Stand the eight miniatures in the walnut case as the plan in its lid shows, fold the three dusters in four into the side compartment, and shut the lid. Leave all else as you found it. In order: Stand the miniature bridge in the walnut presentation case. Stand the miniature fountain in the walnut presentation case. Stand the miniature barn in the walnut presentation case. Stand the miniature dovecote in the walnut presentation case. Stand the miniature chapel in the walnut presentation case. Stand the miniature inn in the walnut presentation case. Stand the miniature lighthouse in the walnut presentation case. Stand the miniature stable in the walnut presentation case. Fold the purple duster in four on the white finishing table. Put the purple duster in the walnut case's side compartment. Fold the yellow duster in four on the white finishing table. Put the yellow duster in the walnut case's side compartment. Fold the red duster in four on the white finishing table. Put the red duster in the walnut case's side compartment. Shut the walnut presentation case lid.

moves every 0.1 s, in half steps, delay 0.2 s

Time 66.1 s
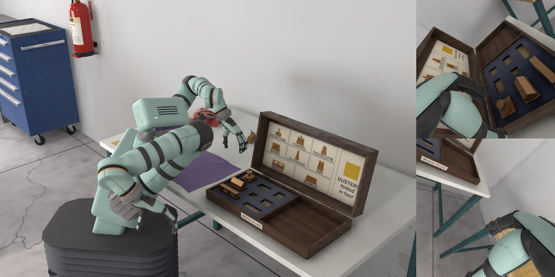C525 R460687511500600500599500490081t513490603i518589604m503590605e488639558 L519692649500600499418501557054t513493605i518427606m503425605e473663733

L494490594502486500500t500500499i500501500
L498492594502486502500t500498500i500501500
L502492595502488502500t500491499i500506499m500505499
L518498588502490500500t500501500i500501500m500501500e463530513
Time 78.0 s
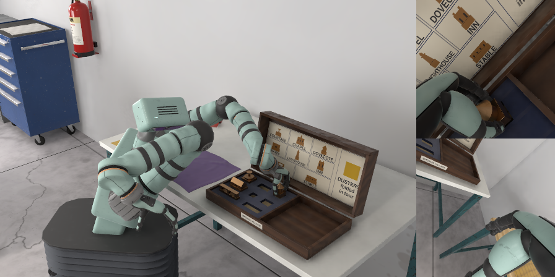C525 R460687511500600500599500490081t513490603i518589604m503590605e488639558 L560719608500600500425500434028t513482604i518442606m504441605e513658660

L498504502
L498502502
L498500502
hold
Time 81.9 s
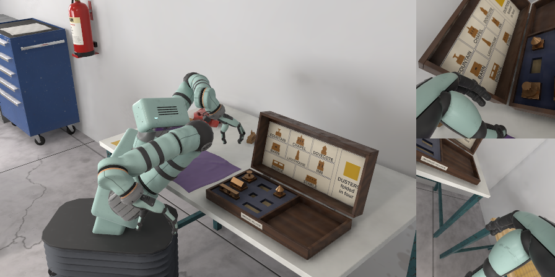C525 R460687511500600500599500490081t513490603i518589604m503590605e488639558 L518690657501600499400501499042t513488605i518433606m504433605e476659729

L494490590502516502500
L498494590502516500500
L504498589502518500500
L514502586502516500500
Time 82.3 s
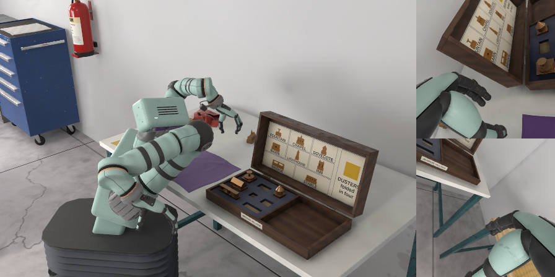C525 R460687511500600500599500490081t513490603i518589604m503590605e488639558 L517689677500600499401500512042t513488605i518433606m504433605e458672740

L523506584502516500500
L529510583502516500500e471528507
L531512581502516500500e486522505
L531512581502514498500e490516503
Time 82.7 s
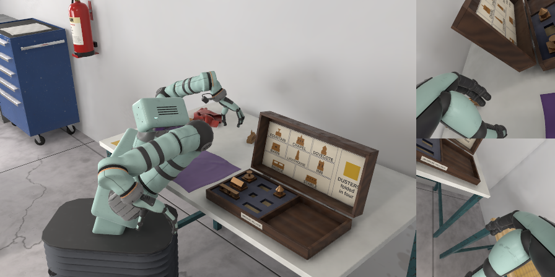C525 R460687511500600500599500490081t513490603i518589604m503590605e488639558 L522691696499600499403500525042t513488605i518433606m504433605e447679743

L533512581502514498500e498510502
L533514579502516500500
L535516575502514500500
L538522572502512498500
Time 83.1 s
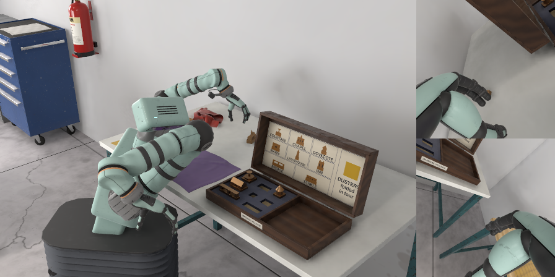C525 R460687511500600500599500490081t513490603i518589604m503590605e488639558 L530695715499600499407500536042t513488605i518433606m504433605e445682743

L540530564502512498500
L539532554502510498500
L536532545502508498500
L531528535502508498500
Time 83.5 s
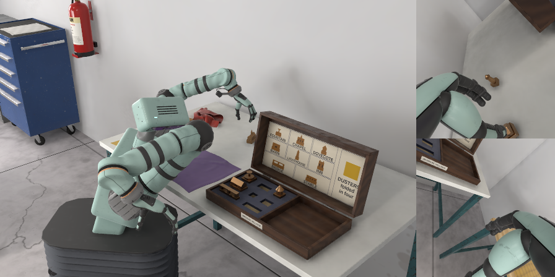C525 R460687511500600500599500490081t513490603i518589604m503590605e488639558 L539702729499600499410500544042t513488605i518433606m504433605e449680743

L526522526
L518516520502504500500
L513508513
L505502507
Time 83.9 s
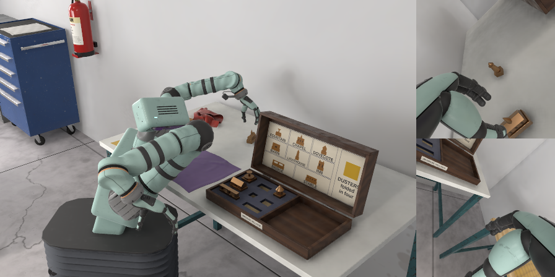C525 R460687511500600500599500490081t513490603i518589604m503590605e488639558 L545708737499600499412500548042t513488605i518433606m504433605e454678742

hold
L498496498500500498500
hold
hold
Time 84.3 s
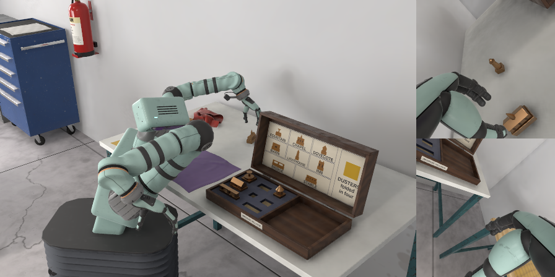C525 R460687511500600500599500490081t513490603i518589604m503590605e488639558 L546709738500600500413500549042t513488605i518433606m504433605e455677742

hold
hold
L498496496
L499496492
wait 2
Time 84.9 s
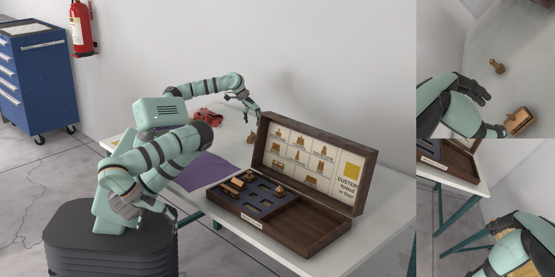C525 R460687511500600500599500490081t513490603i518589604m503590605e488639558 L546709737500600500413500549042t513488605i518433606m504433605e455677742

hold
L496502498i500501500
L494512495500502500500t500499500m500501500
L495522493
L495530491500502500500
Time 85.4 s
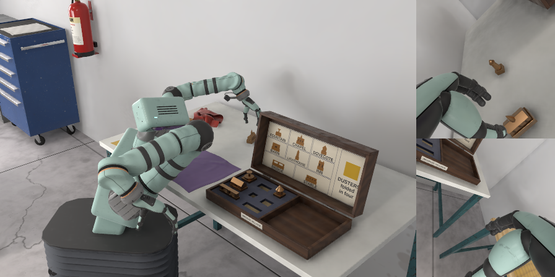C525 R460687511500600500599500490081t513490603i518589604m503590605e488639558 L546710737500600500413500549042t513488605i518433606m504433605e455677742

L497536494t500495499i500504499m500502499e500510502
L496538496t500499500i500501500m500501500
L498532498t500495500i500504500m500502500
L496526500t500501500i500501500m499500500
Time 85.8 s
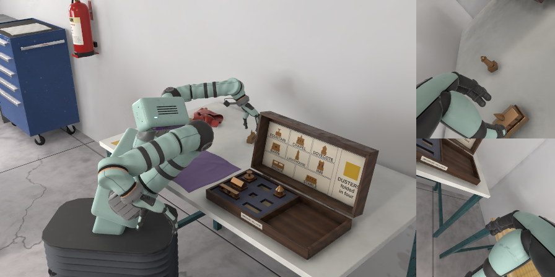C525 R460687511500600500599500490081t513490603i518589604m503590605e488639558 L545718736500600500413500550037t513485604i518436605m504435605e454679743

L496518498i500500499m500501500
L498512498i500499500
L498504498
hold
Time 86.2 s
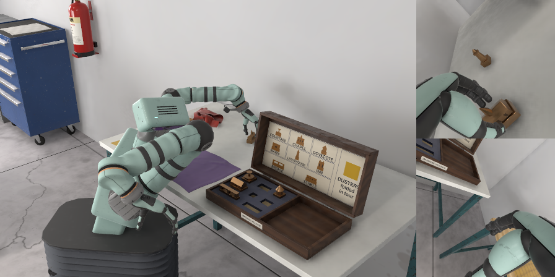C525 R460687511500600500599500490081t513490603i518589604m503590605e488639558 L545724736500600500413500550036t513485604i518437605m504436605e454680743

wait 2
Lt500495500i500506500m500505500
hold
Li500506500m500505500
Lt500496500i500506500m500505500
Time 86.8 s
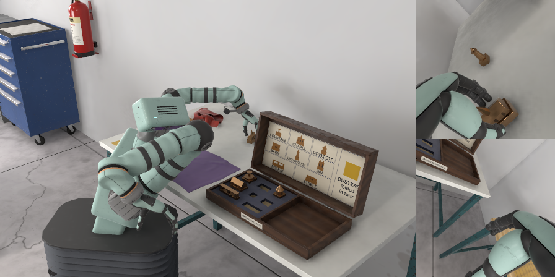C525 R460687511500600500599500490081t513490603i518589604m503590605e488639558 L545725736500600500413500550033t513484604i518439606m504438605e454680743

Lt500496500i500506500m500505500
Li500506500m500505500
Lt500496500i500506500m500505500
Lt500496500i500501499m500505500
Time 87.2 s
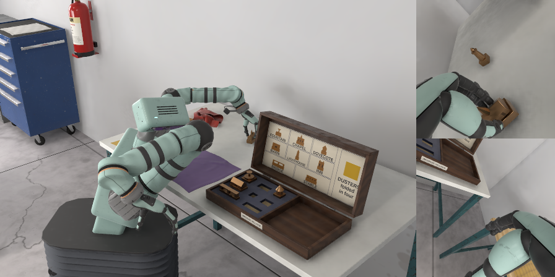C525 R460687511500600500599500490081t513490603i518589604m503590605e488639558 L545725736500600500413500550021t513479604i518446606m504445605e454680743

Lt500499500i500503499m500501500
Lt500493499i499506498m500502499
Lt501487497i499511497m500504498
Lt501484495i499512496m500505497
hold
Lt501484495i500513496m500507498
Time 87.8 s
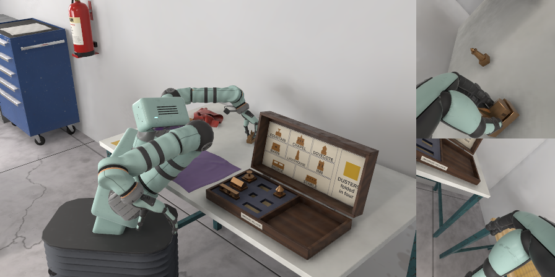C525 R460687511500600500599500490081t513490603i518589604m503590605e488639558 L545725736500600500413500550016t513476604i518448606m504447605e454680743

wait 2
L496488498
L496476498
L496460496
L495448493502500500500
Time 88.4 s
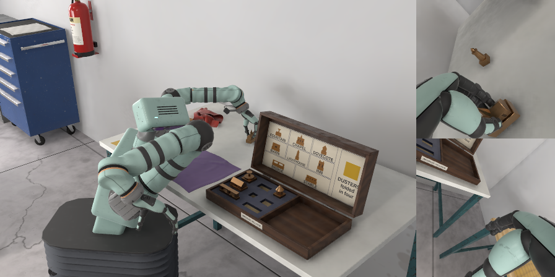C525 R460687512500600500599500490081t513490603i518589604m503590605e488639558 L545723736500600500413500550016t513477604i519449606m504448606e453680743

L489434487502498500500
L482426476500494500500
L471430461500490500500
L462438450500490500500
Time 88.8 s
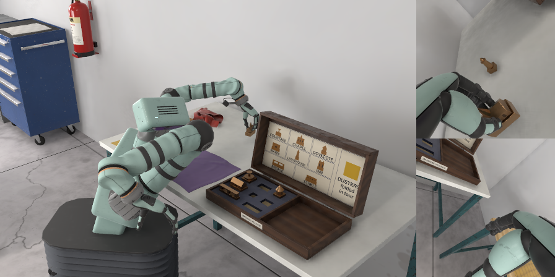C525 R460687511500600500599500490081t513490603i518589604m503590605e488639558 L543711733500600500412500548016t512477604i519449606m504448606e452679743

L459442442500490500500e484512503
L459448438500488500500t503483495m500506497
L460454434500488500500
L460462430498488500500
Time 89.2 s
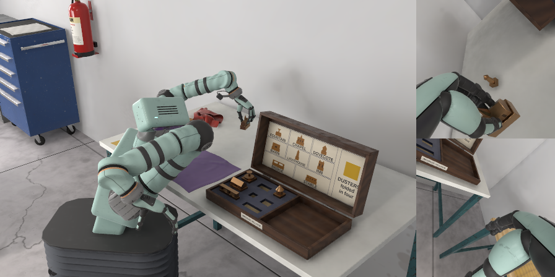C525 R460687511500600500599500490081t513490603i518589604m503590605e488639558 L535699722500600501408500540016t513477604i519449606m504448606e447682743

L460470426498486502500
L463476422498486502500
L463478420498488500500
L463480420500488500500e520490498
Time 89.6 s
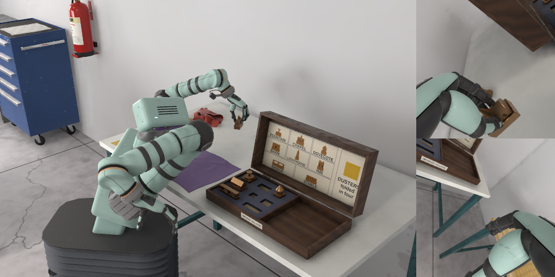C525 R460687511500600500599500490081t513490603i518589604m503590605e488639558 L527694707500600501405500530016t514477605i519449606m504448605e445680743

L463480420500486502500
L465480421498486502500
L471484417498486502500
L477486416498484500500
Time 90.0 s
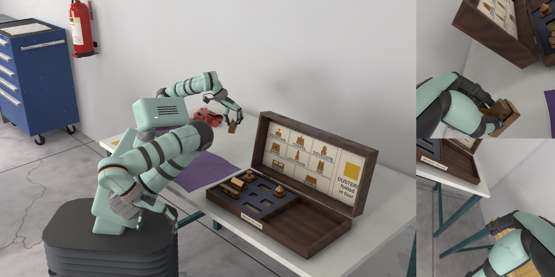C525 R460687511500600500599500490081t513490603i518589604m503590605e488639558 L520690690500600501402500520016t514477605i519449606m504448605e450677742

L488492415500482500500
L494498413500480502500
L498500411498478502500
L502500414498478500500e585444445
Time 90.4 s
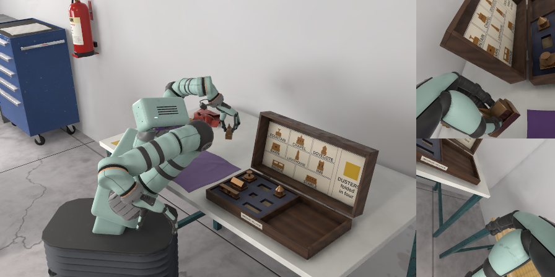C525 R460687511500600500599500490081t513490603i518589604m503590605e488639558 L517690671500600501400499506016t514477605i519449606m504448605e464668738

L502498416500478498500
L504498416500478498500
L513502417498476500500
L525506422498474500500
